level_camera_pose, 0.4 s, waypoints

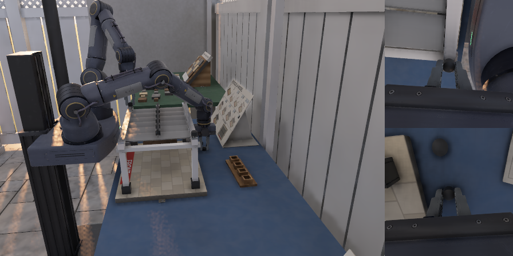R 45 631 1391, 0 100 0, 99 0 11, 21. L -306 396 1409, 0 100 0, -99 0 -11, 21. Base. Camera 1428, -1 35 94, 100 2 0
R511658598500600500599500511021 L423599602500600500401500489021 B500500500

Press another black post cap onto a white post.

R511658598500600500599500511000 L423599602500600500401500489038
